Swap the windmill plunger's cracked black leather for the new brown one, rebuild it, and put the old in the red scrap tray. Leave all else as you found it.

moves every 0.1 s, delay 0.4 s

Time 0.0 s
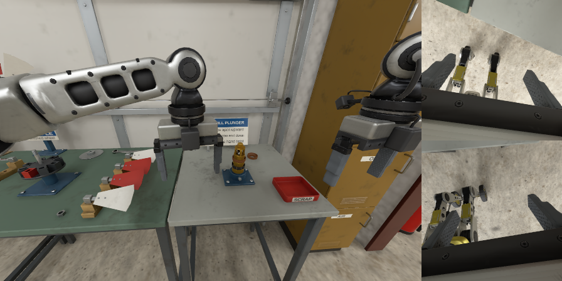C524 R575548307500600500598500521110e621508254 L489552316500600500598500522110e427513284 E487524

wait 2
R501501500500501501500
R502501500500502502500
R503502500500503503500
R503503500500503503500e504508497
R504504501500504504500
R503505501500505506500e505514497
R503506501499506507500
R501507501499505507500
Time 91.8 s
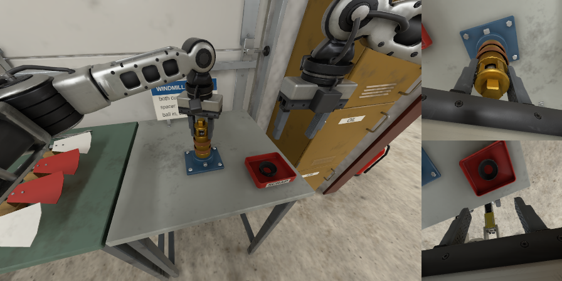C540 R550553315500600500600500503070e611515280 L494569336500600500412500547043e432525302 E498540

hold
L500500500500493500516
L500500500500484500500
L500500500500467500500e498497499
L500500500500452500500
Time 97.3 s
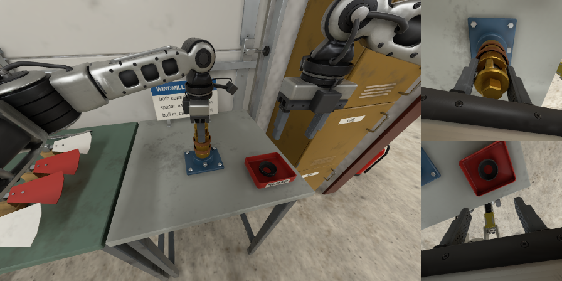C540 R550553315500600500600500503070e611515280 L494568336500600500481500402043e431524302 E498540

L500500500500557500500
L500500500500557500500
L500500500500557500500
L500500500500557500500e500499500
L500500500500557500500
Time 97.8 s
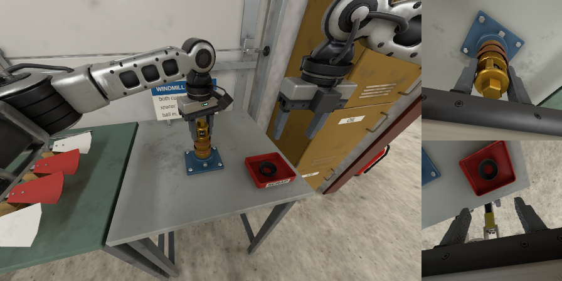C540 R550552315500600500600500503070e611515280 L494568336500600500406500466043e431524302 E498540

L500500500500553500500
L500500500500534500500
L500500500500513500500
hold
hold
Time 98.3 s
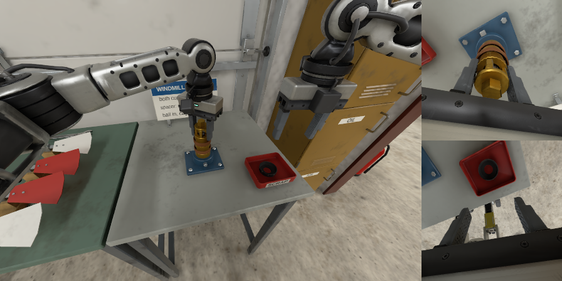C540 R550553315500600500600500503070e611515280 L494569336500600500423500563043e431526302 E498540

L500500500500493500516
L500500500500484500500
L500500500500469500500
L500500500500456500500e498497499
L500500500500450500500
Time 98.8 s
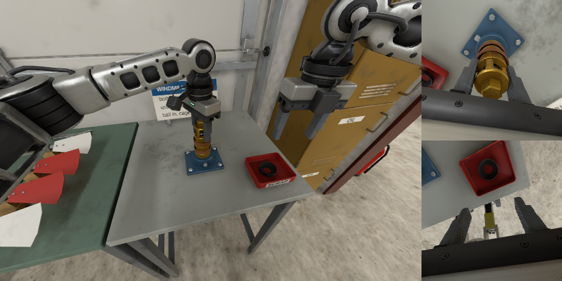C540 R550553315500600500600500503070e611515280 L494569336500600500434500575043e432526302 E498540

L500500500500449500500
L500501500500449500500
L500500500500448500500e500499500
L500500500500448500500
L500499500500448500500
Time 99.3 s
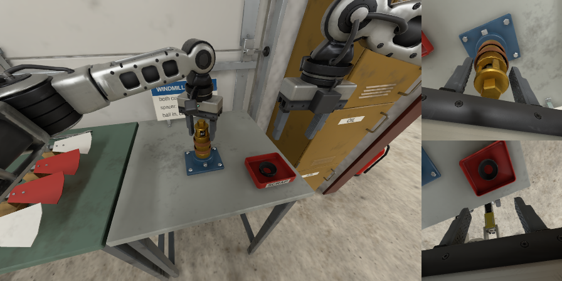C540 R550553315500600500600500503070e611516280 L494569336500600500402500519059e431525302 E498540

L500500500500448500500e501496500
L500500500500448500500
L500500500500449500500
L500500500500449500500
L500500500500448500500
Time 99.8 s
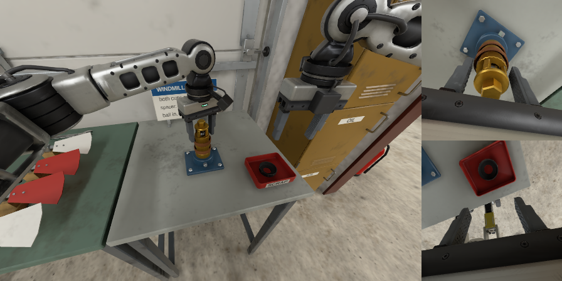C540 R550553315500600500600500503070e611516280 L494569336500600500427500432059e431525302 E498540

L500500500500448500500e500496500
L500500500500448500500
L500500500500452500500
L500500500500469500500
hold
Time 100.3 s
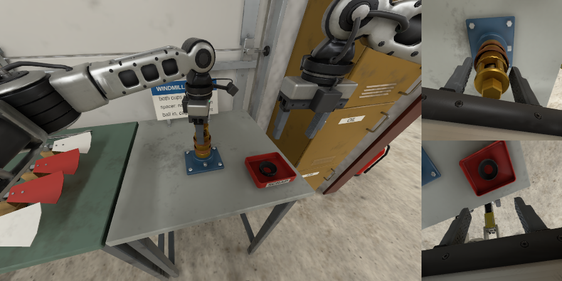C540 R550552315500600500600500503070e611515280 L494568336500600500513500401059e431524302 E498540

hold
hold
L501500500500507500475
L501500500500516500500
L500500500500532500500
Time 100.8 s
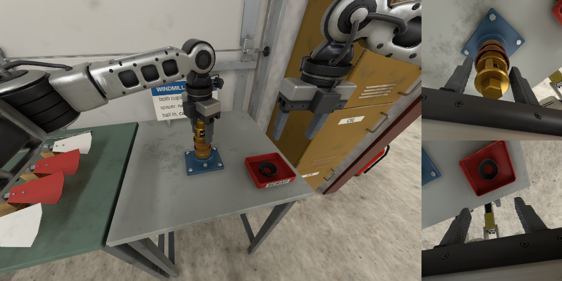C540 R550553315500600500600500503070e611516280 L494569336500600500563500423059e431524302 E498540

L500501500500547500500e500499500
L500501500500555500500
L500501500500557500500
L500500500500557500500
L500500500500556500500e500500500
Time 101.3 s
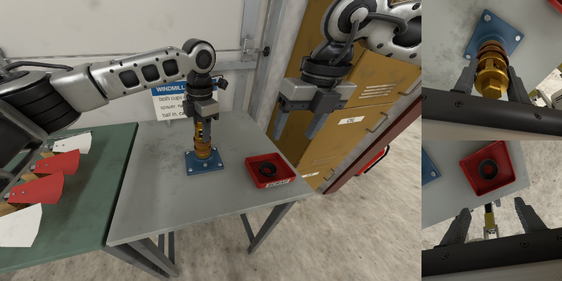C540 R550553315500600500600500503070e611515280 L494569336500600500525500403043e431524302 E498540

L500500500500556500500
L500500500500553500500
L500500500500534500500
hold
L500500500500502500500
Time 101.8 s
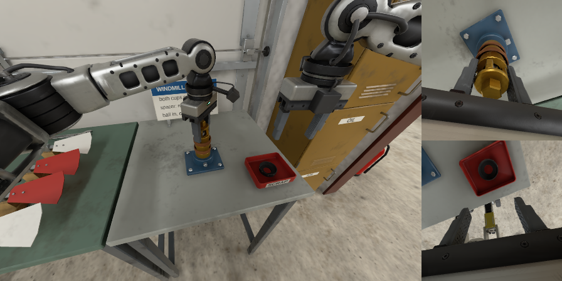C540 R550553315500600500600500503070e611515280 L494569336500600500430500429043e431525302 E498540

hold
L500500500500501500500
L500500500500505500500
L500500500500509500500
L500500500500511500500
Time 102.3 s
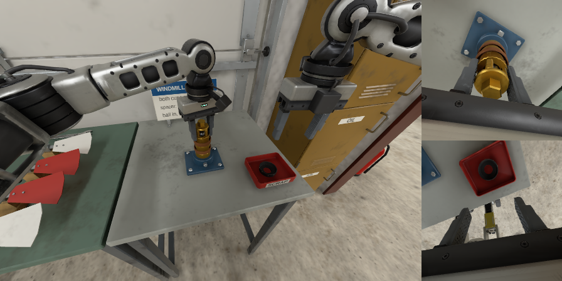C540 R550553315500600500600500503070e611515280 L494569336500600500412500453043e431525302 E498540

L500500500500511500500
L500500500500512500500
L500500500500512500500
L500500500500500500500
hold
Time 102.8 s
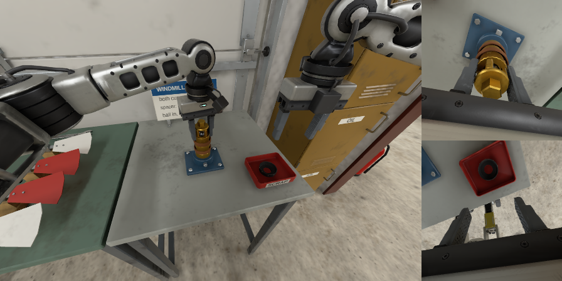C540 R550553315500600500600500503070e611515280 L494569336500600500406500466043e431526302 E498540

hold
hold
hold
L500500500500498500532
hold
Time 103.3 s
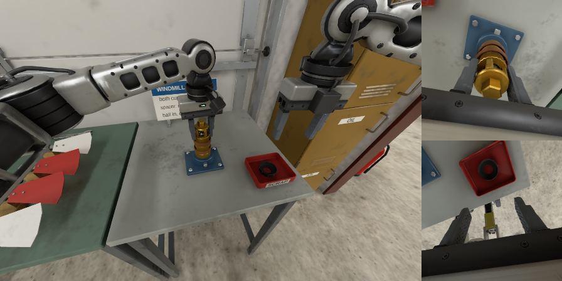C540 R550553315500600500600500503070e611515280 L494569336500600500404500471043e431526302 E498540

hold
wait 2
L500491500
L500477500
L500462500e504477498
L500452500e505465495
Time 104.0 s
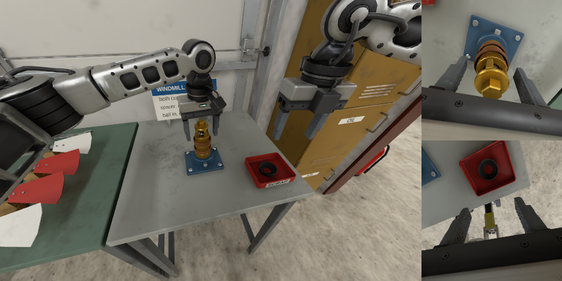C540 R550553315500600500600500503070e611515280 L494569336500600500405500470075e431526302 E498540

L491453494e497461492
L478463486e479467487
L465477479e463474482
L458489474e454486480
L461496474e457497482
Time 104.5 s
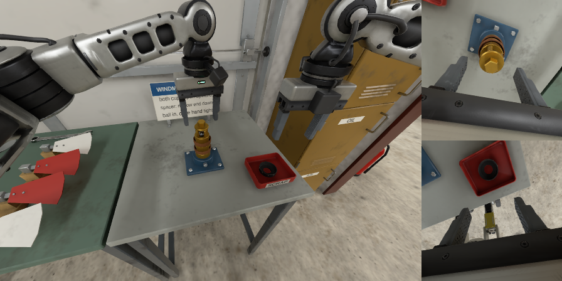C540 R550553315500600500600500503070e610516280 L493550335500600500405500470075e432513300 E498540

L469499479e467502486
L481500488
hold
L499500499
hold
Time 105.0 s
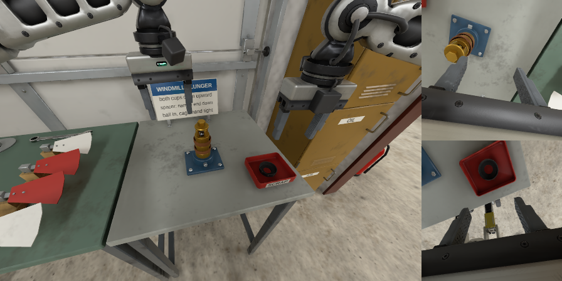C540 R550553315500600500600500503070e611516280 L474543324500600500405500470075e412506291 E498540

L500500500
hold
hold
hold
hold
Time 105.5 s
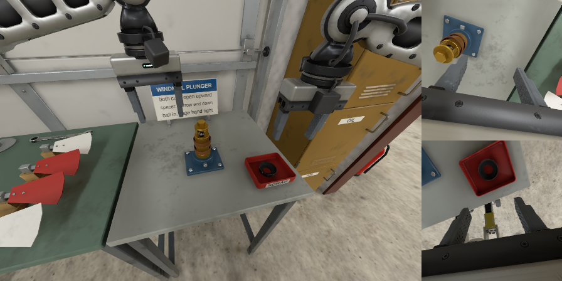C540 R550553315500600500600500503070e611516280 L472543322500600500405500470075e410507291 E498540

hold
hold
hold
hold
hold
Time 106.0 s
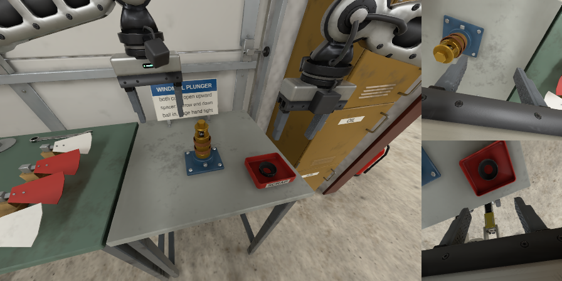C540 R550553315500600500600500503070e611516280 L472543322500600500405500470075e410507291 E498540

done
